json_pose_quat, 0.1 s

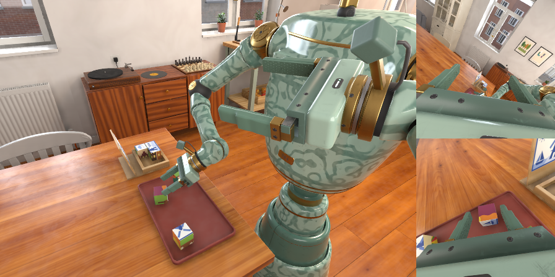R 462 -216 77, 79 -25 -56, -30 -95 0, 64. L 429 145 532, 38 -92 -7, -87 -39 30, 110. Base. Camera 638 394 649, -42 -74 -53, -87 49 0
{"right": {"position": [0.462, -0.216, 0.077], "rotation": [0.072, 0.874, -0.132, 0.462], "gripper": 0.064}, "left": {"position": [0.429, 0.145, 0.532], "rotation": [0.461, 0.664, -0.307, 0.502], "gripper": 0.110}, "base": [0.000, 0.000, 0.000]}

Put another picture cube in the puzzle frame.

{"right": {"position": [0.462, -0.216, 0.072], "rotation": [0.069, 0.875, -0.133, 0.460]}}
